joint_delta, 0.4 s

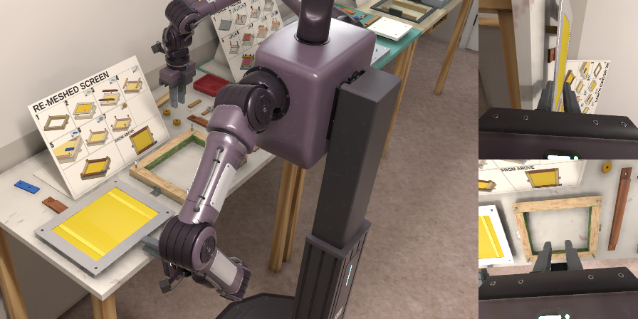R joints 109 15 -113 93 -71 18 -13, 481 -34 232, 0 0 -100, 1 -100 0, 22. L joints -21 58 -76 96 84 5 -37, 278 322 41, 98 0 -18, 18 0 98, 16. Torso joints 824. Base. Camera -470 1061 1131, 43 -67 -61, -81 -59 7

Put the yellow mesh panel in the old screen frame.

R504496494497510505507500 L426361661340502665557500 B500500500
